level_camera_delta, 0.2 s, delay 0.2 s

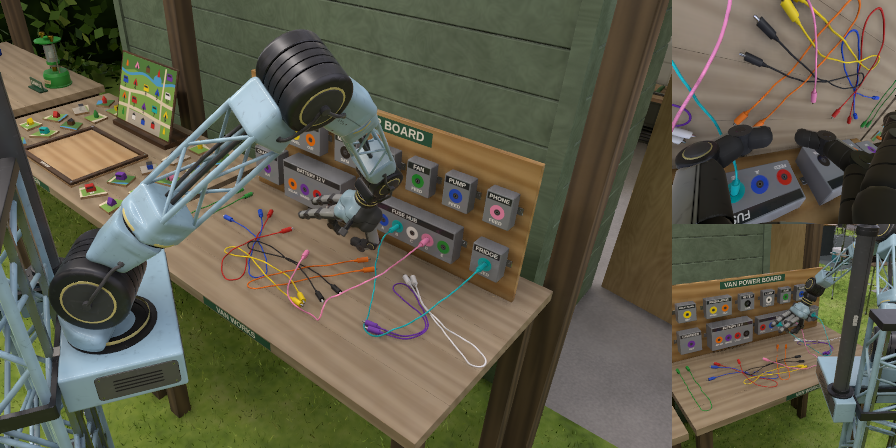R 33 853 1251, -25 89 38, -81 -41 43, 26, tips 0 -26 157, 30 125 157, 0 23 160, -30 124 157. Base. Camera 985, 0 54 84, 100 -1 0

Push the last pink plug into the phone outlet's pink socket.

R430513549490487473501t500500500i500500500m500500500r500499501 B500500500
